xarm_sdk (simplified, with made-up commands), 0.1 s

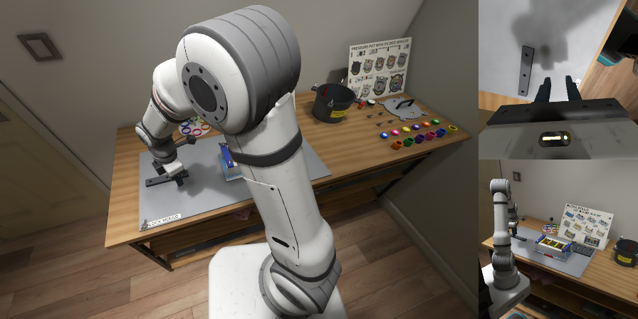R 389 319 117, 0 -1 -100, -83 -56 1, 29. Base. Camera -1 142 678, 63 -6 -77, -10 -99 0
arm.set_servo_cartesian([389.2, 319.2, 117.3, 179.6, -0.5, -56.1])
arm.set_gripper_position(228)
base.move(0.0, 0.0, 0.0)

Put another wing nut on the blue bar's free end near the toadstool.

arm.set_servo_cartesian([353.0, 357.3, 104.7, 179.8, 0.1, -42.1])
base.move(0.1, 0.0, 0.0)
